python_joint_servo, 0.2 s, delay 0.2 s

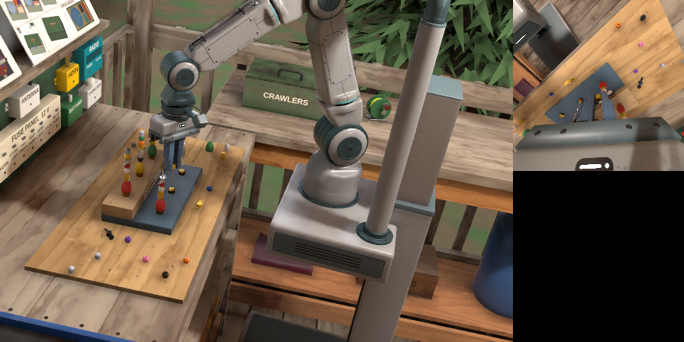R joints -30 15 8 111 -2 55 68, 408 266 171, 0 0 -100, 49 87 0, 12. Torso joints 518. Base. Camera 0 1448 865, 16 -86 -48, -96 -25 14
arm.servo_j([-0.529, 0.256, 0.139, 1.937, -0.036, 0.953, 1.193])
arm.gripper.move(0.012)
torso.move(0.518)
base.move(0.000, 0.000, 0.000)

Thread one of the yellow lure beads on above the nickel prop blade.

arm.servo_j([-0.504, 0.295, 0.143, 1.872, -0.042, 0.980, 1.094])
arm.gripper.move(0.000)
